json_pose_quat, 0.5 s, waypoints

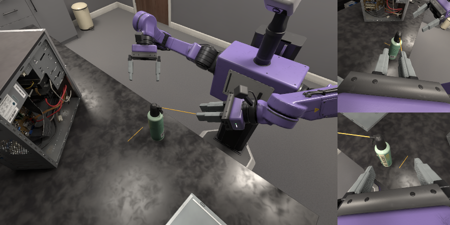R 422 -325 239, 59 45 -67, 67 -73 10, 94. L 459 -33 281, 26 -86 -44, -95 -30 3, 27. Camera 798 117 729, -48 -41 -78, -63 78 -2
{"right": {"position": [0.422, -0.325, 0.239], "rotation": [0.102, -0.844, -0.351, -0.393], "gripper": 0.094}, "left": {"position": [0.459, -0.033, 0.281], "rotation": [0.321, 0.688, -0.498, 0.418], "gripper": 0.027}}

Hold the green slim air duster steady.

{"right": {"position": [0.434, -0.268, 0.150], "rotation": [0.168, -0.821, -0.330, -0.435]}, "left": {"position": [0.446, -0.120, 0.255], "rotation": [0.249, 0.747, -0.479, 0.388]}}
